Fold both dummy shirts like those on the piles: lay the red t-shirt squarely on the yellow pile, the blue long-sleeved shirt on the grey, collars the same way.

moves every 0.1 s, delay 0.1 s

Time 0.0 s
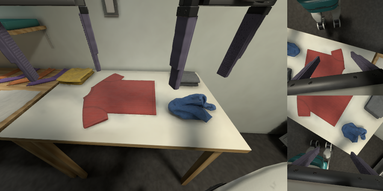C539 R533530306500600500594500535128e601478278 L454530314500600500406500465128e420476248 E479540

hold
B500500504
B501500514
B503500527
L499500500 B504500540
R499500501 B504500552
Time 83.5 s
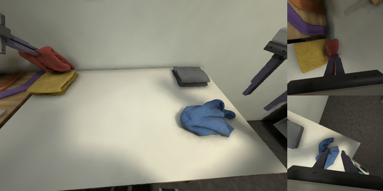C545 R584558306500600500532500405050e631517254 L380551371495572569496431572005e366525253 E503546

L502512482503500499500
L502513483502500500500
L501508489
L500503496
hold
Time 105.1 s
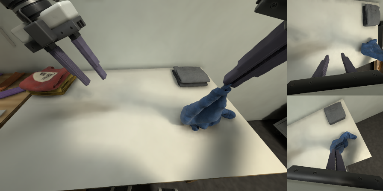C545 R546534302498594535587519455004e616497264 L464550322534594502594466506050e383508278 E503546

R472482510506504502500e479480508
R471483511506504503500
R470484511507504503500
R469484512507503502500
R467485513507503502500
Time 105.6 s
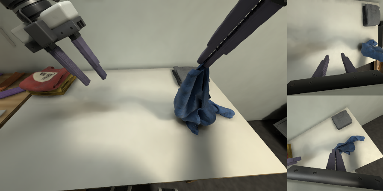C545 R530525308497589546583528451004e603487269 L463550322534594502594466506050e383508278 E503546

R468486513506504503500
R478491509505503502500
R491496504
hold
hold
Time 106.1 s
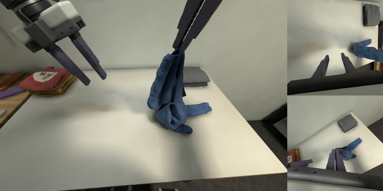C545 R520520312497585552580533449004e594482272 L464550322534594502594466506050e383508278 E503546

hold
hold
hold
hold
hold
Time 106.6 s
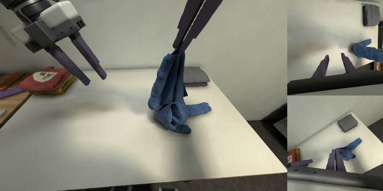C545 R520520312497585552580533450004e594482272 L464550322534594502594466506050e383508278 E503546

hold
hold
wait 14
R497499501500493498500 L498500504500500499500
R494497501500487495500 L496500508500500497500
R493497502501485494500e499501502 L494500510500500497500
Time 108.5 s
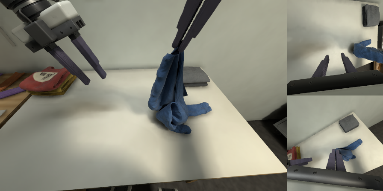C545 R519520312495586551585530458004e594483273 L463550323536593502593464506050e382509277 E503546

R493497502501485494500e500501502 L494500510501500497500
R494497502501485495500e500502503 L495500510501500498500
R494497502500484495500 L495500510500500498500
R494496502500484494500 L495500510500500497500
R494497502501485494500 L495500510500500497500
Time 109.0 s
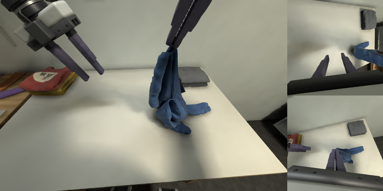C545 R515518313489586550597521485003e594484275 L460550329540591502591459506050e381512277 E503546

R493497502501485494500 L495500510500500498500
R493496502501485495500 L495500510501500498500
R494497502501485495500 L495500510501500497500
R494497502501485494500 L495500510500500497500
R494497502500485494500 L495500510500500498500
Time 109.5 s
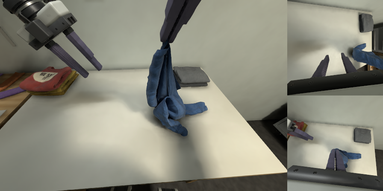C545 R512517315484587547598510514003e592486277 L457550334545589503589455505050e381513278 E503546

R493497502500484494500 L495500510500500498500
R493497502501484495500 L495500510500500497500
R493496502501485495500 L495500510501500497500
R494496502501485494500 L495500510501500498500
R494497502501485494500e494500502 L495500510500500498500
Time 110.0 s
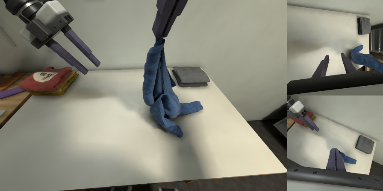C545 R508515316481588543590499543003e589488281 L454550340549587503587451505050e381515279 E503546

R494497502501485495500e494500502 L495500510500500497500
R493497502500485495500e493501504 L495500509
R493497502500485494500 L496500505500500499500
R494497502501485494500
R494496502501484495500 L500500500
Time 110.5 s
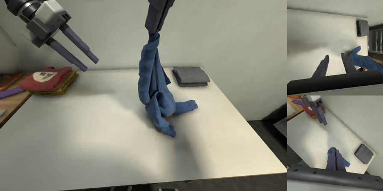C545 R505513317479590537574490567003e585488283 L452550343552585503585448505050e381516280 E503546

R493497502501484495500
R493497502501485494500
R493497501501485494500
R494496501501485494500
R494497502501485494500
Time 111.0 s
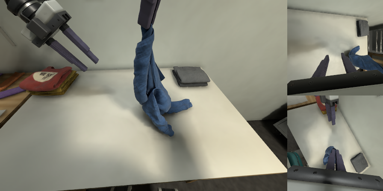C545 R501511318478592532550482585003e579488285 L452550343552585503585448505050e381516280 E503546

R493497502501485495500e481514516
R495498501501489496500e473530527
R498500501500495498500e479525520
hold
hold
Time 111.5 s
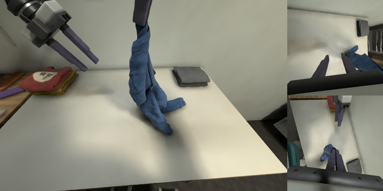C545 R499510318478593529534479592004e570497293 L452550343552585503585448505050e382516280 E503546

hold
hold
hold
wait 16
R500497500e499498501 L500497500e499495498
R500491500e499492501 L500491500e499490498
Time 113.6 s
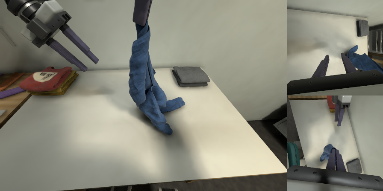C545 R499510318479593529534479592004e570497293 L452550343552585503585448505050e381515280 E503546

R500485500e500486500 L500485500e499485499
R500481500e500481500 L500481500e499482499
R500476500e499477499 L500476500e500478499
R500474500e498475498 L500474500e500477500
R500475499e499476498 L500475500e500478500
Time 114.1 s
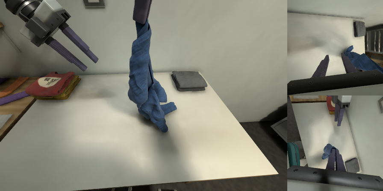C545 R499509318479593529534479592004e569496293 L452549343552585503585448505050e382515280 E503546

R500478500e500478499 L500478500e500479499
R500481500e500481500 L500481500e499481499
R500481500e500481500 L500481500e499481499
R500481500e500481500 L500481500e499481499
R500481500e500481501 L500482500e499482499
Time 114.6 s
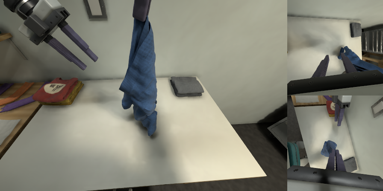C545 R499509318479593529534479592003e569496293 L452548343552585503585448505050e382514280 E503546

R500481500e500480501 L500481500e499481499
R500478500e500478500 L500478500e499479499
R500478500e500478500 L500478500e499478499
R500478500e500478500 L500479500e499478499
R500479500e500479500 L500479500e499479499
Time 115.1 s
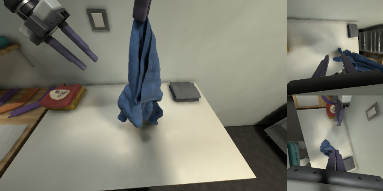C545 R499509318479593529534479592004e569496293 L452549343552585503585448505050e382515280 E503546

R500478500e500479500 L500478500e499479499
R500478500e500478500 L500479500e499479499
R500479500e501479500 L500480500e499479499
R500483500e502481501 L500483500e499481499
R500488500e502486502 L500488500e498485499
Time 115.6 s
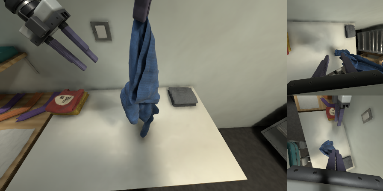C545 R499510318479593529534479592003e570497293 L452549343552585503585448505050e382515280 E503546

R500494500e501493501 L500494501e499492499
hold
hold
hold
hold
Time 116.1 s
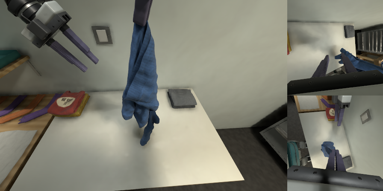C545 R499511318479593529534479592003e570497293 L452550344552585503585448505050e381515280 E503546

hold
hold
hold
hold
hold
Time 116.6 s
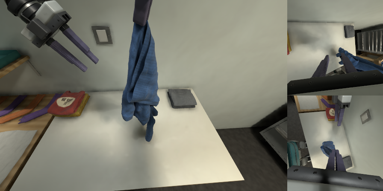C545 R499511318479593529534479592003e570497293 L452550344552585503585448505050e381515280 E503546

hold
hold
hold
hold
hold
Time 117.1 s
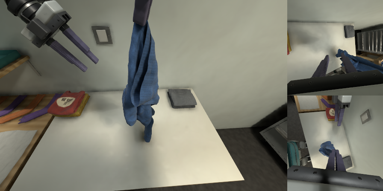C545 R499510318479593529534479592003e570497293 L452550344552585503585448505050e381515280 E503546

hold
hold
hold
hold
hold
